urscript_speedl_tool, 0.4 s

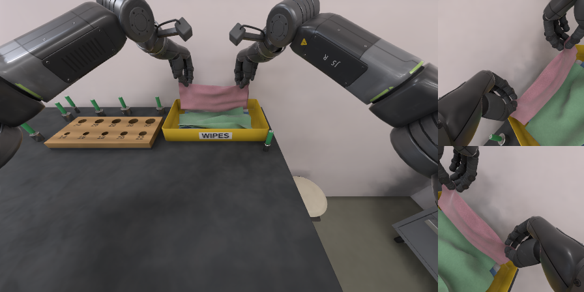R 75 183 496, -8 98 20, -32 -21 92, 0, tips 16 43 122, 21 57 124, 4 59 124, -13 55 122, -28 58 109. L -107 175 492, 7 98 20, -32 21 -92, 0, tips 16 -43 122, 21 -57 124, 4 -57 124, -12 -54 122, -28 -56 109. Base. Head 0 22. Camera 306, 0 68 73, 100 0 0

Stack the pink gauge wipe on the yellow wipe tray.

speedl(in_tool([0.009, -0.029, 0.015, 0.01, -0.03, 0.06]), a=5) # right
rq_move(255) # right
set_thumb([0.000, 0.000, 0.000]) # right
set_index([0.000, 0.000, 0.000]) # right
set_middle([0.000, 0.000, 0.000]) # right
set_ring([0.000, 0.000, 0.000]) # right
set_little([0.000, 0.000, 0.000]) # right
speedl(in_tool([0.008, 0.032, 0.020, -0.01, -0.03, -0.06]), a=5) # left
rq_move(255) # left
set_thumb([0.000, 0.000, 0.000]) # left
set_index([0.000, 0.000, 0.000]) # left
set_middle([0.000, 0.000, 0.000]) # left
set_ring([0.000, 0.000, 0.000]) # left
set_little([0.000, 0.000, 0.000]) # left
set_base([0.000, 0.000, 0.000])
set_head([0.00, 0.00])
